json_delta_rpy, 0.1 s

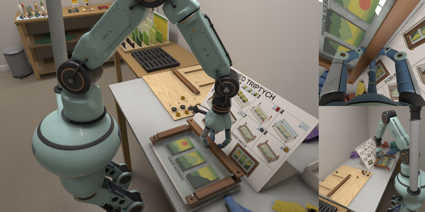R 354 -293 881, -5 -1 -100, 100 1 -5, 32, tips 0 -24 148, 19 14 147, -20 13 147. Base. Camera -69 -740 1478, 34 73 -59, 91 -42 -1

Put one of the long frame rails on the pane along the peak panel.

{"arm": {"position": {"x": 0.2, "y": -0.2, "z": -3.1}, "grip": 0.12}}
